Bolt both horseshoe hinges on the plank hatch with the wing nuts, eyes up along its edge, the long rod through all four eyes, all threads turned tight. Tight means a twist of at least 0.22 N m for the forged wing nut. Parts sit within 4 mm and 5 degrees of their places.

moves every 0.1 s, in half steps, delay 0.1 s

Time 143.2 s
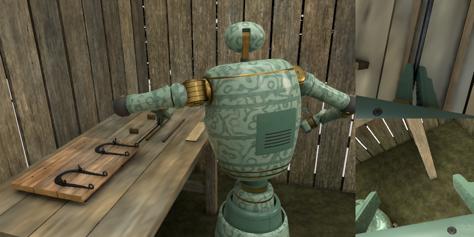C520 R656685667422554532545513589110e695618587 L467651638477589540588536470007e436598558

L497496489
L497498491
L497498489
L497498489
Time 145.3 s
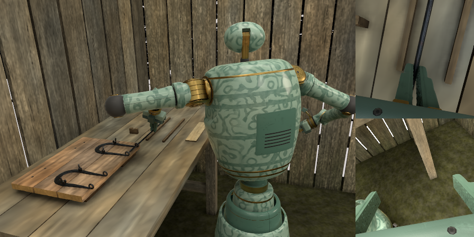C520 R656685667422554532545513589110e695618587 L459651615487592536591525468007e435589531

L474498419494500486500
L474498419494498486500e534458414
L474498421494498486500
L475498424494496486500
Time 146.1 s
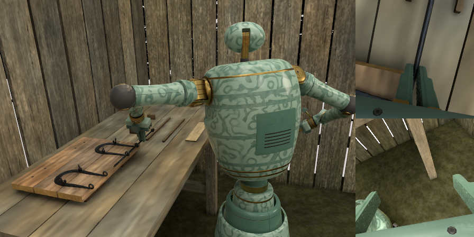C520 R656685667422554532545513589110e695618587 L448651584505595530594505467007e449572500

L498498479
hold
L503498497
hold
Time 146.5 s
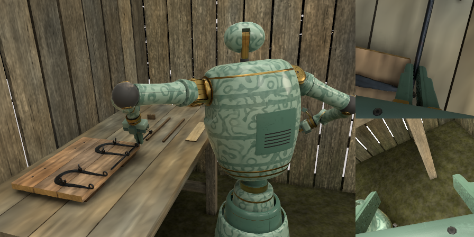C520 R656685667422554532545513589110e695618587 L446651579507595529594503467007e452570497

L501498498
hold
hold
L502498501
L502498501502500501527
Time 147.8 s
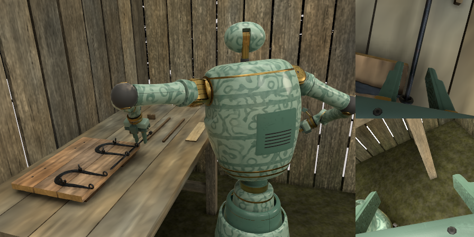C520 R656685667422554532545513589110e695618587 L449651584508595529594502467034e447573502

L524500574
L525500575
L523500570
L521500563
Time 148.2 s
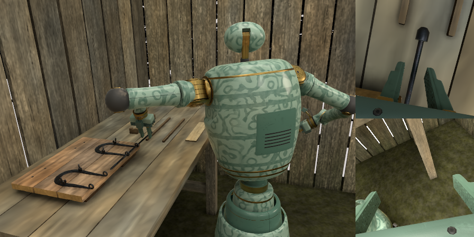C520 R656685667422554532545513589110e695618587 L453651598508596528595502467031e440579513

L516500551
L513500539
L508500523
hold
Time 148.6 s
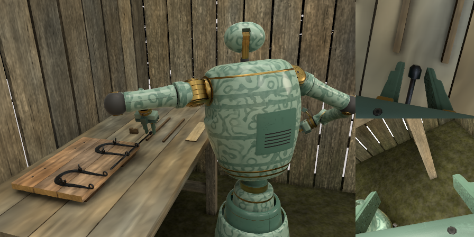C520 R656685667422554532545513589110e695618587 L457651610508596528595501468031e436586526

hold
L501498498500500500469
hold
hold
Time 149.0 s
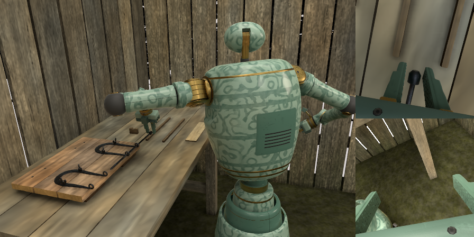C520 R656685667422554532545513589110e695618587 L457651611508596528595502468016e436586526

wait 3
L501498498
L502498494
L501498490
L497498489
L495498488
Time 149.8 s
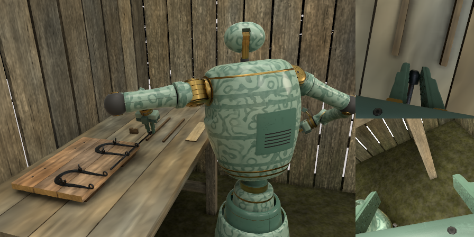C520 R656685667422554532545513589110e695618587 L457651610508596528594502467017e436586525

L497498489
L497500489
L497500489
L497498489
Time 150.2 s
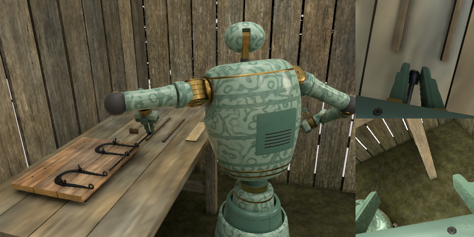C520 R656685667422554532545513589110e695618587 L456651607508596528595502467017e437584522

L497498489
L497498489
L497498489
L495500488
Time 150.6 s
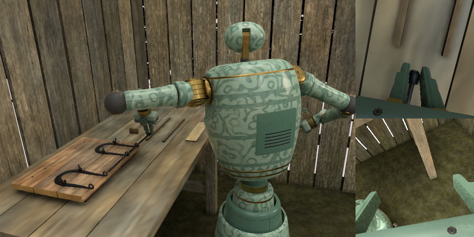C520 R656685667422554532545513589110e695618587 L456651606508596528594502467017e438583520

L495500490
L497498491500500500500
L497498489
L497498489
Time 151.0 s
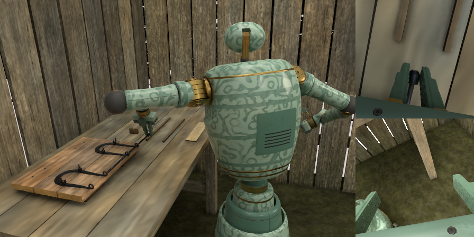C520 R656685667422554532545513589110e695618587 L455651603508596528595502467017e438582518

L497500489
L497500491
L497498491
L497498489
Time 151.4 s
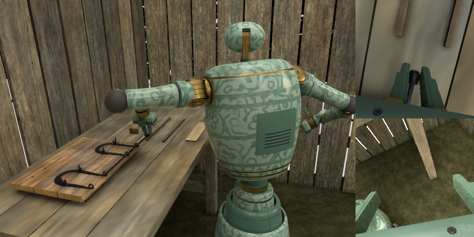C520 R656685667422554532545513589110e695618587 L454651601508596528594502467017e439580516

L497498489
L497500491
hold
hold
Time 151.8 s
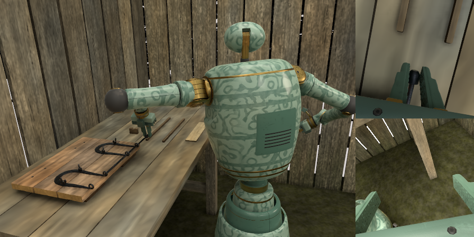C520 R656685667422554532545513589110e695618587 L454651599508596528594502467017e440579514

L501498498
hold
L498498493
L492498479
L487498461
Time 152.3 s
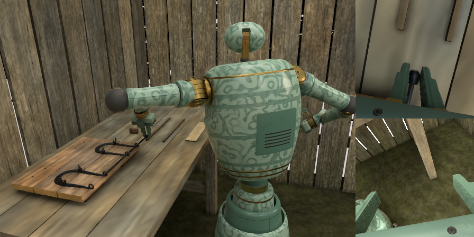C520 R656685667422554532545513589110e695618587 L453651598508596528594502467017e440579514

L483498447
L479498439
L479498437
L480498442
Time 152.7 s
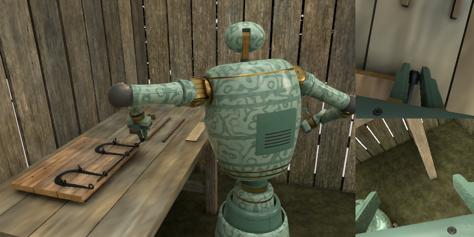C520 R656685667422554532545513589110e695618587 L449651587508595529594502467017e446573505

L484498449
L489498461
L492498472
L495498482
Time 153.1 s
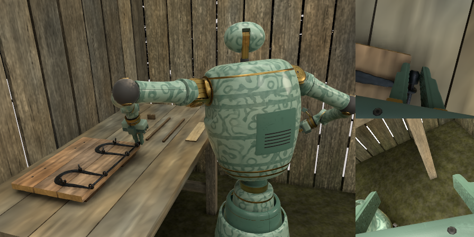C520 R656685667422554532545513589110e695618587 L446651577508596529594502467017e452567497

L499498489
hold
hold
L501498498500500500500
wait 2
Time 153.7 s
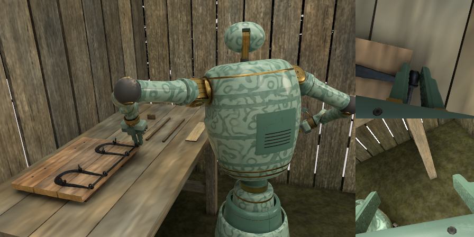C520 R656685667422554532545513589110e695618587 L445651576508596529594502467017e454566496

hold
L501498498500500500519
hold
hold
L500500500
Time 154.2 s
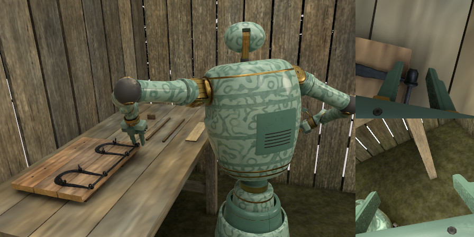C520 R656685667422554532545513589110e695618587 L445651575508596529594502467036e454566495

hold
L500484500
L502460501501498498509
L501442511
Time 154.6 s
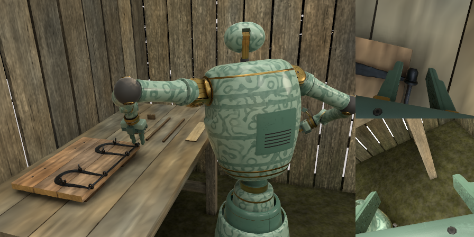C520 R656685667422554532545513589110e695618587 L445649575508595529594502467038e454566495

L500432529498500499512
L496428547
L495428559500502500508
L495432557e467522534
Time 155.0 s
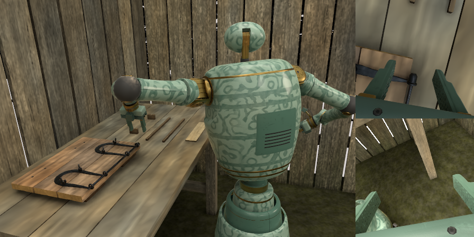C520 R656685667422554532545513589110e695618587 L445634582508596528594502467065e454564496

L497440551500500500505
L495450543
L498464533
L500476521
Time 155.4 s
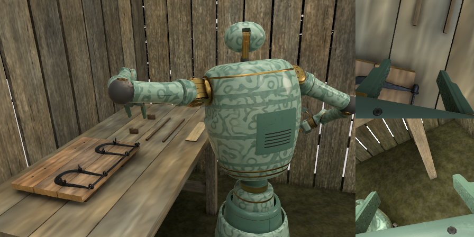C520 R656685667422554532545513589110e695618587 L444621593508596528594501467070e446569505

L500490508
L499498502
hold
hold
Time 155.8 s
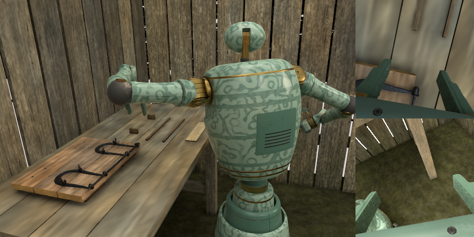C520 R656685667422554532545513589110e695618587 L444620595508596528594501467070e445570507

hold
hold
hold
hold
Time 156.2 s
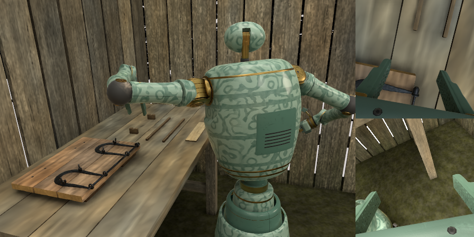C520 R656685667422554532545513589110e695618587 L444620595508596528594501467070e445570507

hold
hold
hold
hold
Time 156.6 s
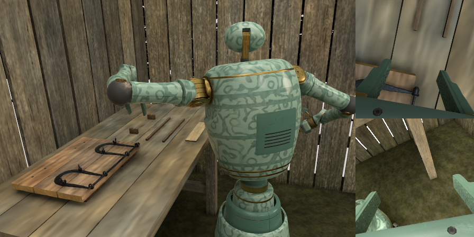C520 R656685667422554532545513589110e695618587 L444620595508596528594501467070e445570507

done
